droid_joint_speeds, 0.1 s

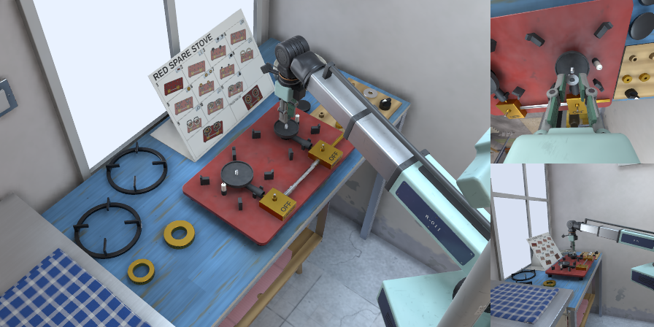R joints -28 100 142 142 0 -100 -10, 697 342 133, 0 0 -100, 62 -79 0, 23. Torso joints 536. Base. Camera -433 630 1241, 65 -9 -75, -14 -99 0

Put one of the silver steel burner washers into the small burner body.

[0.00, -0.09, -0.005, -0.005, 0.00, 0.09, 0.00, 1.00, 0.000, 0.000, 0.000, 0.00]
